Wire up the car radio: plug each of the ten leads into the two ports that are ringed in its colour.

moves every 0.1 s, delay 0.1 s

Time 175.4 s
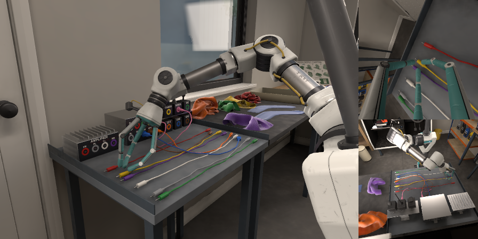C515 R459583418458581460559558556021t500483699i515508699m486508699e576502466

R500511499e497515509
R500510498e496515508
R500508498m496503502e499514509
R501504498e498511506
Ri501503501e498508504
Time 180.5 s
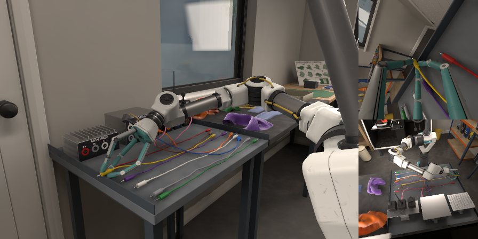C515 R450582408445554437536584541008t500478699i505502699m496501699e576534481

R501493500496500504500
hold
R500495499
hold
hold
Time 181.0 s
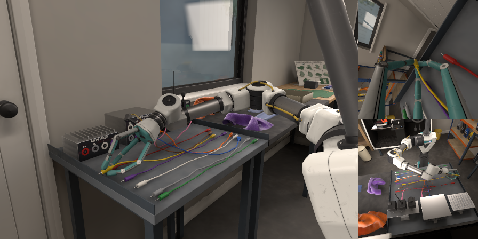C515 R450580408442549435532587537007t500480699i505502699m496501699e578538482

hold
R505492504499508501500t500508498i489494495m511495495
R510486511498516501500t500512496i484491492m517492492
R516479521498522502500t500513496i483491492m517491492
R519476527499523502500m517491492
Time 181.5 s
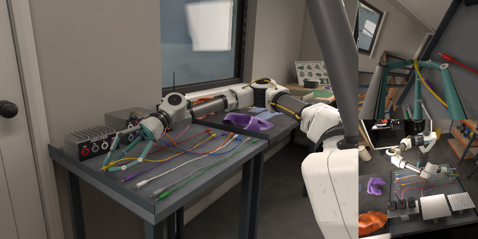C515 R452577413433547443536588530005t500481698i504502699m496501699e586534484

R520477533499523502500
R521477535499523503500
R521480537499523503500
R521482537499523502500
R521484538499523502500
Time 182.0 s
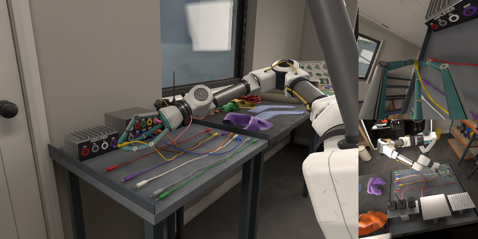C515 R459568428416543466540590517005t500481699i504502699m496501699e601519483

R520484537499523503500e528452476
R518486535500522503500e526468483
R516489534500520502500e523488493
R517494535501520501500e522502501
R518495538501521502500e520508504
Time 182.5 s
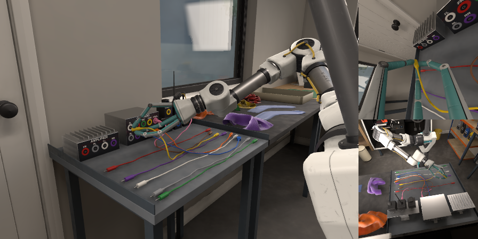C515 R466562446408539494539592503005t500481698i504502699m496501699e613502474

R519496539501523502500e516509504
R518496541501524503500e513511506
R517497541501524503500e507516508
R516499541501524503500e503520511
R515502542501524503500e498526514
